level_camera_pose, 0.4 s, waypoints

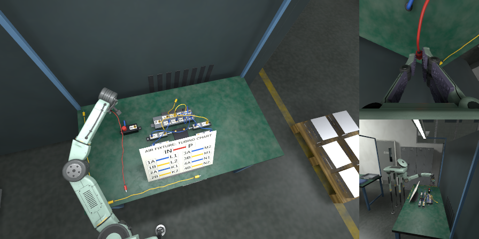R -350 1025 542, -25 94 22, -64 1 -77, 12. Base. Camera 1189, 7 90 43, 100 -8 0
R413756385475594522436501423012 B500500500

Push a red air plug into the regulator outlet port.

R423756379502599511465512407000
